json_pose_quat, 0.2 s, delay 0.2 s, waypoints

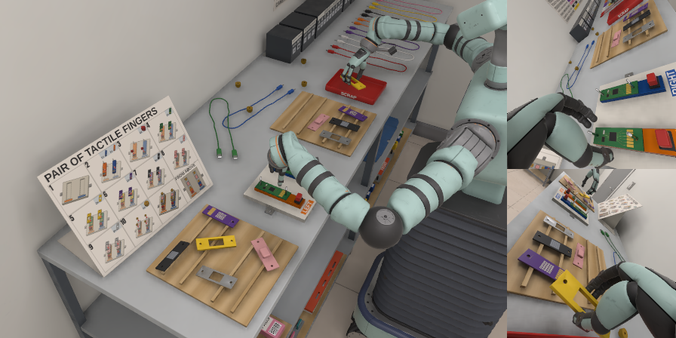R 504 -242 948, 1 3 -100, 49 87 3, 29, tips 12 19 104, 18 60 105, 3 61 105. L 502 350 953, -1 1 -100, -68 74 1, 42, tips 13 -12 105, 18 -66 105, 4 -66 105. Base. Camera 95 1208 1847, 36 -64 -68, -86 -50 1
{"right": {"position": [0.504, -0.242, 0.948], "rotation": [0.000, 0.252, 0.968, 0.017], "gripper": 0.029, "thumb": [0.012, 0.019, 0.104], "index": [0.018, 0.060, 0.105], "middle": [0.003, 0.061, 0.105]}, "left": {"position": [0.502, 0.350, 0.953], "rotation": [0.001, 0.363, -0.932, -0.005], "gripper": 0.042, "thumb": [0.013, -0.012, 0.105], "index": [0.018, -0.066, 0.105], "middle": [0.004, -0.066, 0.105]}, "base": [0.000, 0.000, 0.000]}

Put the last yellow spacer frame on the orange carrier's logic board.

{"right": {"position": [0.501, -0.234, 0.952], "rotation": [0.003, 0.252, 0.968, 0.013], "gripper": 0.015, "thumb": [0.014, 0.035, 0.100], "index": [0.017, 0.050, 0.104], "middle": [0.003, 0.056, 0.104]}, "left": {"position": [0.499, 0.358, 0.952], "rotation": [0.002, 0.358, -0.934, 0.000], "thumb": [0.013, -0.011, 0.105]}, "base": [-0.013, 0.039, 0.004]}
